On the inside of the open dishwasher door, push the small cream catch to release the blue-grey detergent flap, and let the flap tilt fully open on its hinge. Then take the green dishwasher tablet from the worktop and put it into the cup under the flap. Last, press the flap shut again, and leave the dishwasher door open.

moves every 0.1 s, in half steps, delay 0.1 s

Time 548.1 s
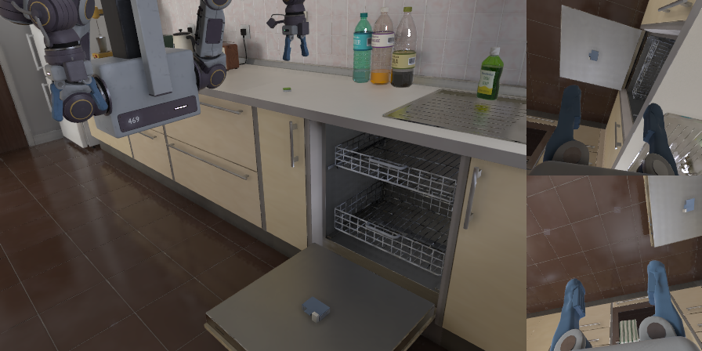C526 R408554436500600500573500568072e392503492 L524556572500600500573500568072e466502562

hold
B505499498
B516495493
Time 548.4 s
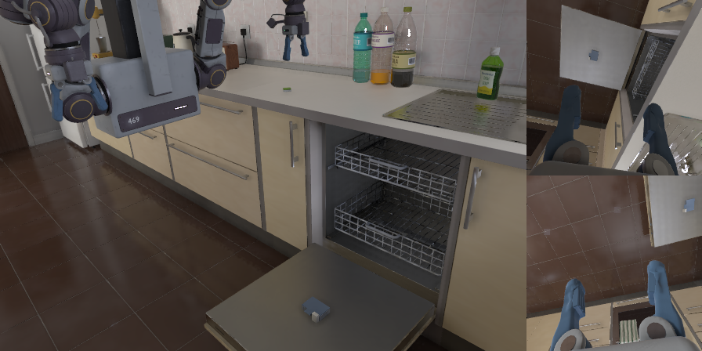C526 R408554436500600500573500568072e392503492 L524556572500600500573500568072e466502562

B531490486
B543486481
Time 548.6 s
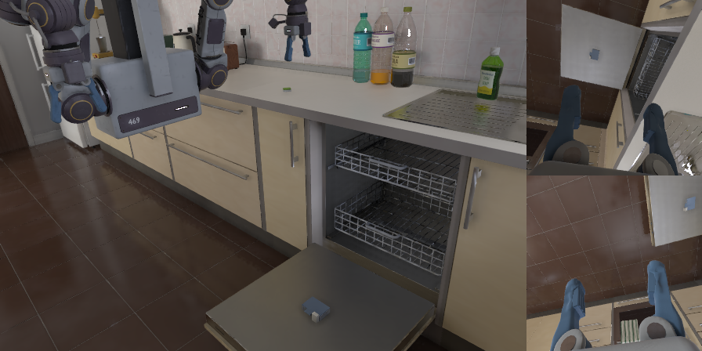C526 R408555430500600500575500567072e393503486 L527556563500600500575500566072e470502554

B550484478
B551484478
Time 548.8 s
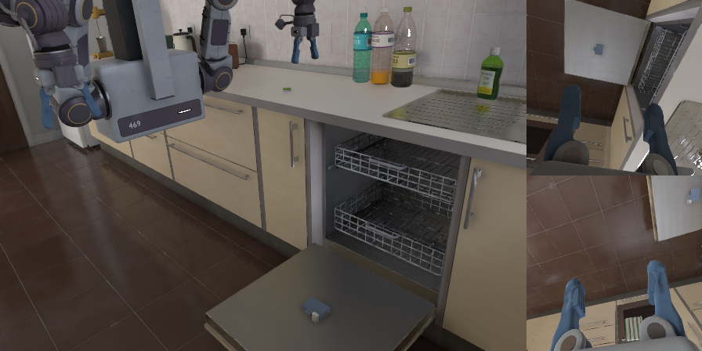C526 R409554422500600500576500565072e395503481 L531556552500600500576500565072e472502548

B545486480
B534489485
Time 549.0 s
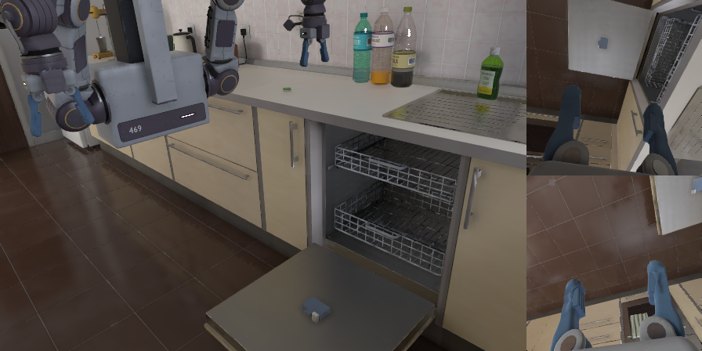C526 R410554411500600500578500562072e397503470 L536556537500600500578500562072e477502535

B519494491
hold
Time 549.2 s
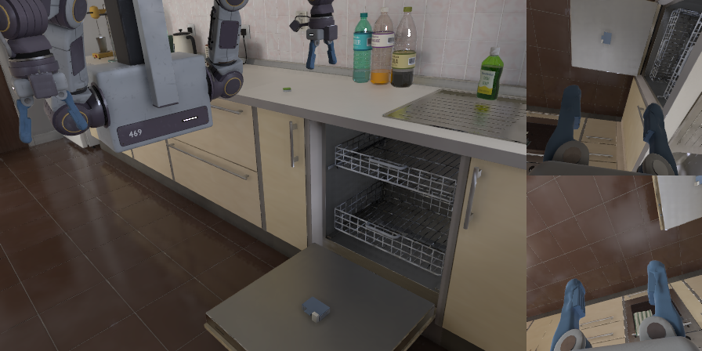C526 R410554404500600500580500560072e399503463 L539556527500600500580500560072e480503525

hold
hold
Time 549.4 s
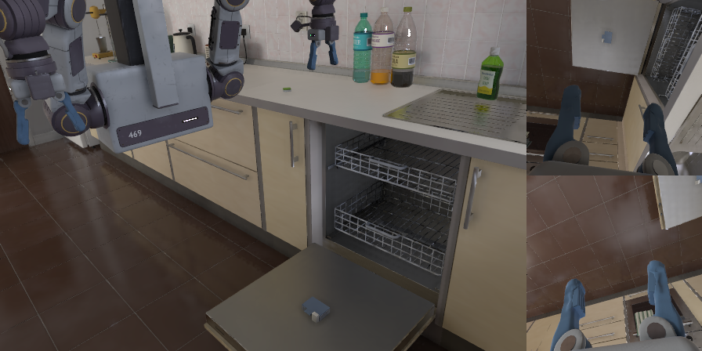C526 R410554404500600500580500560072e399503461 L539556527500600500580500560072e481503523

hold
hold
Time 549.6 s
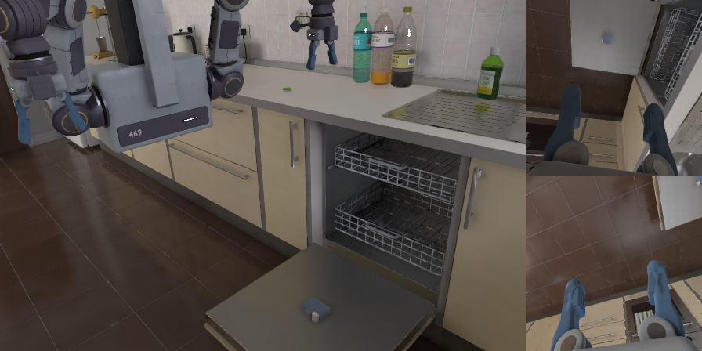C526 R410554405500600500580500560072e399503461 L539556528500600500580500560072e481502524

hold
hold
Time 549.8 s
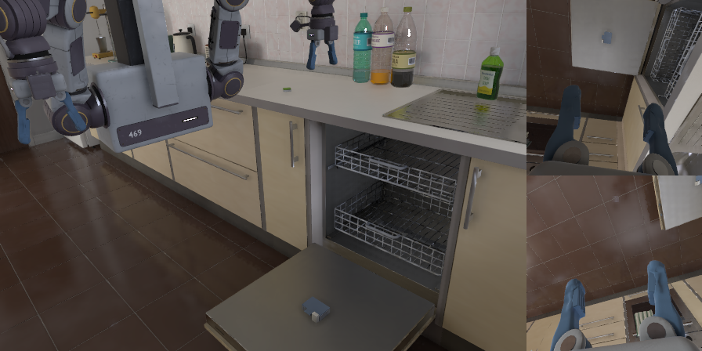C526 R410554405500600500580500560072e399503462 L539556528500600500580500560072e481502524

R500504500 L500504500
R500514500e500514500 L500514500e500514500
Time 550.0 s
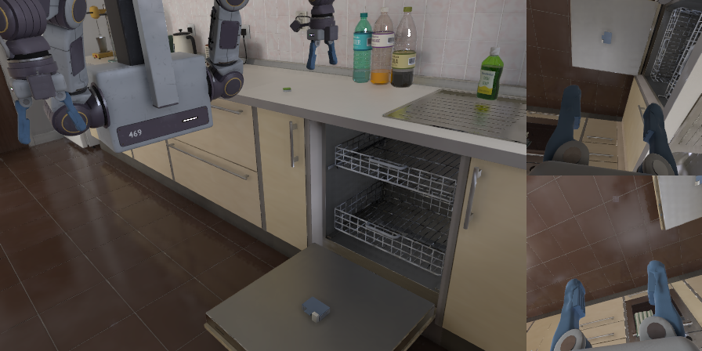C526 R410554405500600500580500560072e399503461 L539556528500600500580500560072e481502524

R500528500e498528499 L500528500e500528500
R500540500e497542500 L500540500e500542503
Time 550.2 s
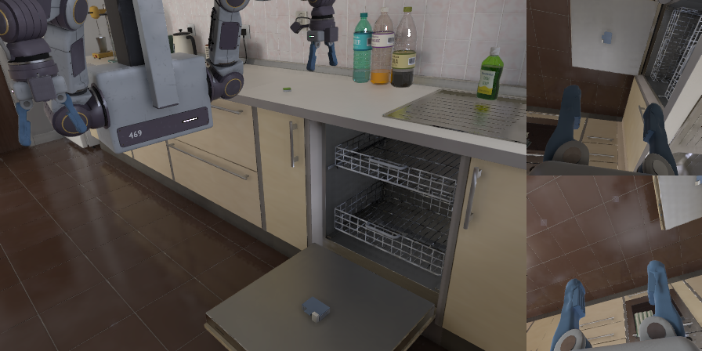C526 R410556405500600500580500560072e400504462 L539558528500600500580500560072e481503523

R500550500e503548500 L500550500e500550497
R500562500e511554502 L500560500e501554490
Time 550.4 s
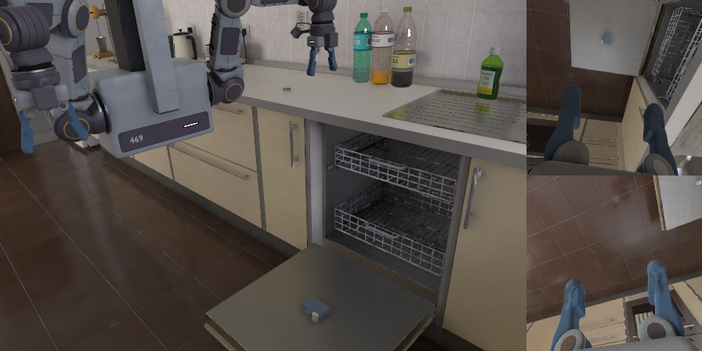C526 R410560405500600500580500560072e400507461 L539561527500600500580500560072e481507523

R500560500e509554502 L500558500e499554492
R500556500e506552502 L500556500e500552494
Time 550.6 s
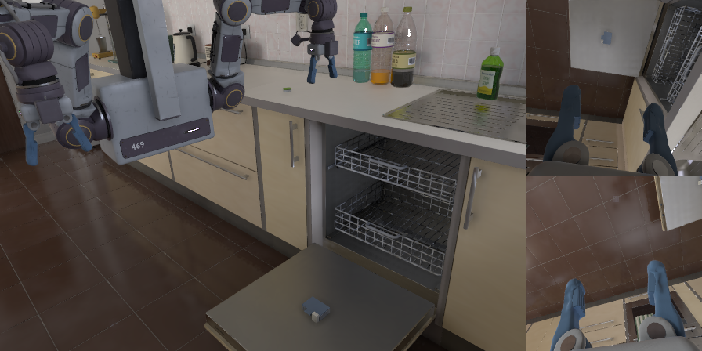C526 R410565405500600500580500560072e400512462 L539567527500600500580500560072e481511523

R500548500e500550500 L500550500e500550500
R500548500e500550500 L500550500e500550500
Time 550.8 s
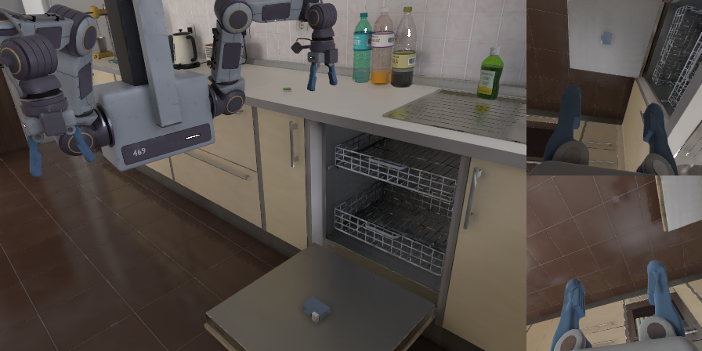C526 R410570405500600500580500560072e401517462 L539572527500600500580500560072e481516522

R500550500e500550500 L500550500e500550500
R500550500e500550500 L500548500e499550502
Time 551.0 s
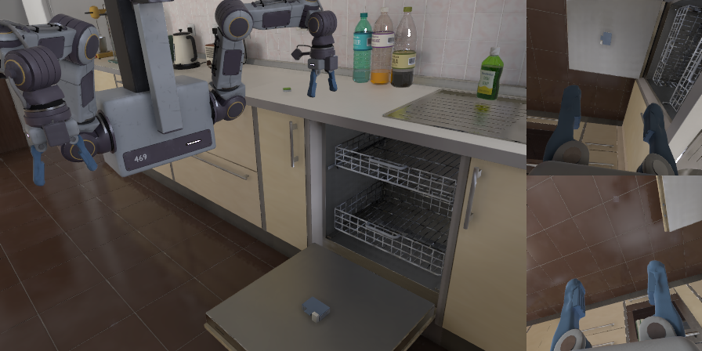C526 R410574405500600500580500560072e401521462 L539576527500600500580500560072e481521522

R500550500e500550500 L500550500e499550502
R500550500e500550500 L500550500e500550500
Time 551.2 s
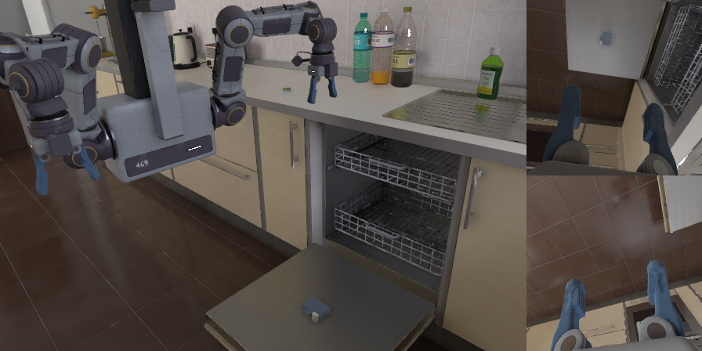C526 R410579405500600500580500560072e401525462 L539581527500600500580500560072e481525522

R500552500e502550501 L500552500e498550499
R500548500e499548502 L500548500e499550502
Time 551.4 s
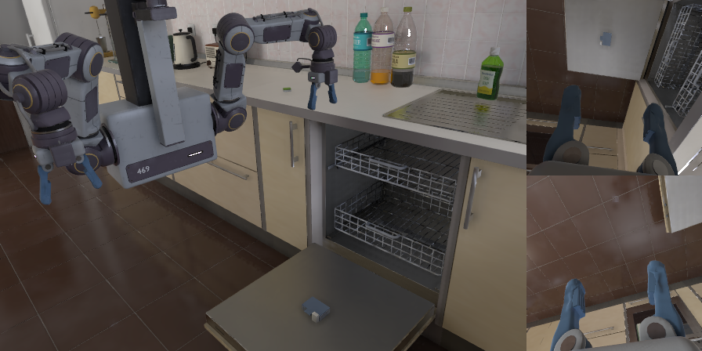C526 R410584405500600500580500560072e401530462 L539585528500600500580500560072e481529522

R500546500e497548500 L500546500e499548502
R500546500e497548500 L500546500e500548503
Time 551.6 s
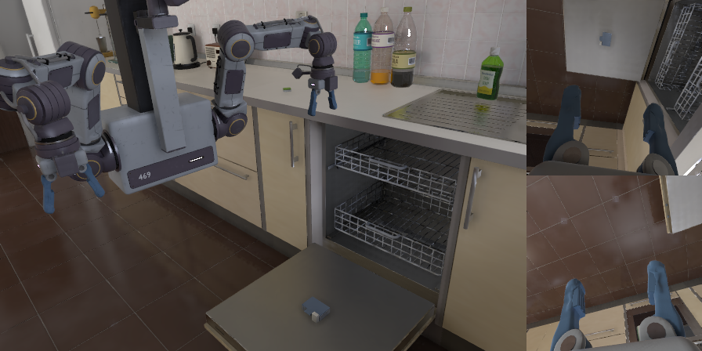C526 R410588405500600500580500560072e401534462 L539590527500600500580500560072e481534522

R500548500e500550500 L500548500e500550500
R500550500e500550500 L500550500e500550500
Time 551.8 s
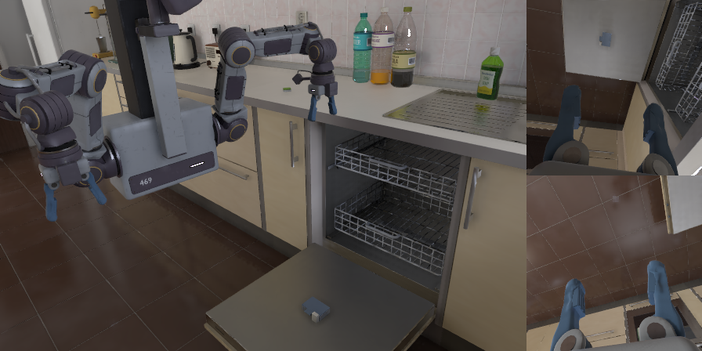C526 R410593405500600500580500560072e401541462 L539595527500600500580500560072e481540522

R500550500e500550500 L500550500e500550500
R500550500e500550500 L500550500e500550500
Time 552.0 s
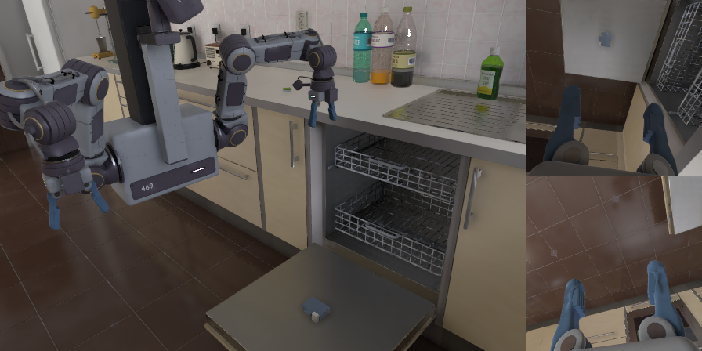C526 R410597405500600500580500560072e401543462 L539598528500600500580500560072e481543522

R500542500e493548499 L500542500e499548507
R500532500e487542497 L500532500e498542511
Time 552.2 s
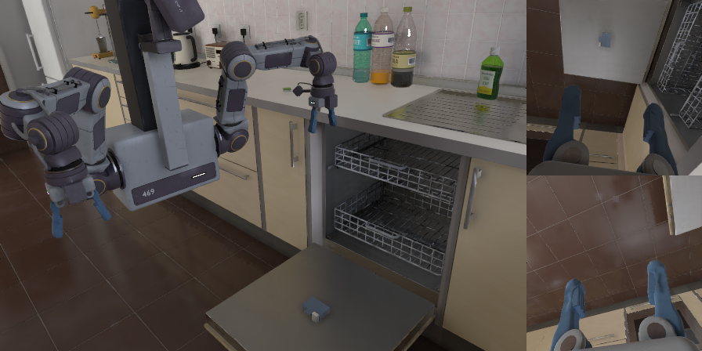C526 R410601405500600500580500560072e401548462 L539603527500600500580500560072e481547522

R500518500e489526498 L500518500e499526510
hold
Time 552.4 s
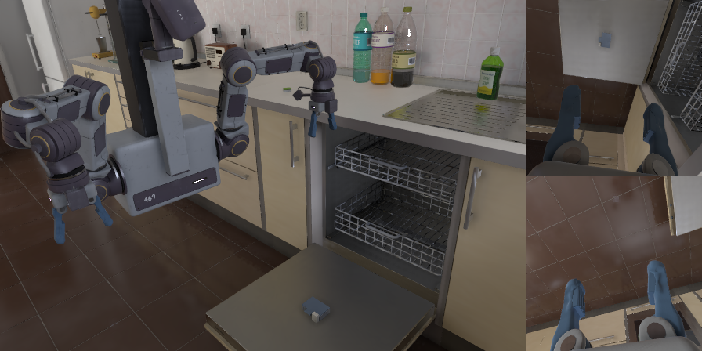C526 R410604405500600500580500560072e400552461 L539605527500600500580500560072e481551523

R500502500
L500502500
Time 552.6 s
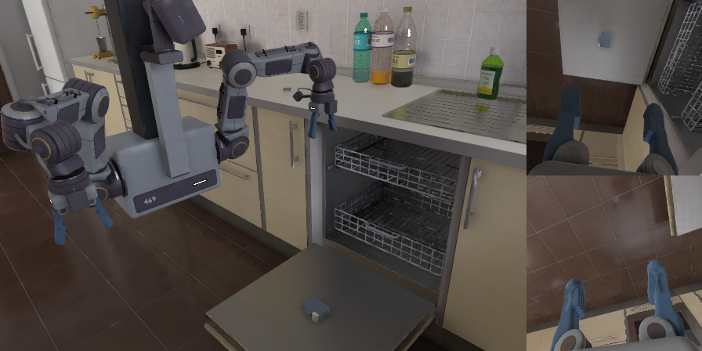C526 R410604405500600500580500560072e399553461 L539606528500600500580500560072e481552524

hold
hold
L501506498500498500460
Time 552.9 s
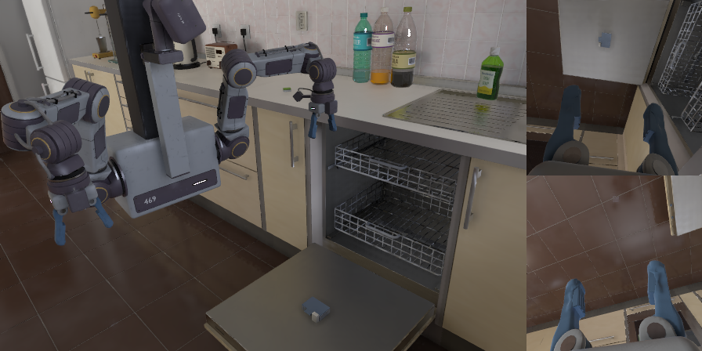C526 R410604405500600500580500560072e399553461 L539606528500600500580500560072e481552524

L507530495500490503460
L516560490502480507460
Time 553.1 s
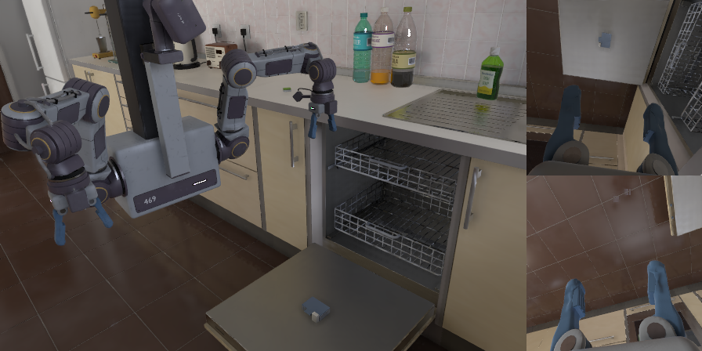C526 R410604405500600500580500560072e399553461 L539606527500600500580500560072e481553524

L519592485502470510500
L520614480502462510460
